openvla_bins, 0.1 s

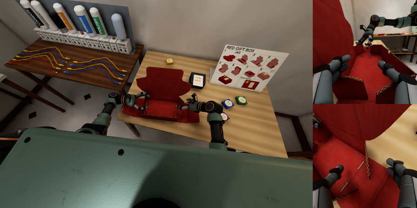R 195 1 766, -48 -10 87, 83 -39 41, 102, tips 0 -59 146, 12 58 147, -12 62 147. L -66 -14 744, 99 10 2, -9 93 -36, 66, tips 0 39 146, 12 -41 147, -12 -46 147. Base. Camera 739, 0 -47 -88

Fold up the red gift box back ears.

131 126 120 128 125 125 212 128 128 128 128 128 128 128 128 128 128 128 128 128 128 128 114 128 131 129 128 125 128 128 128 128 128 128 128
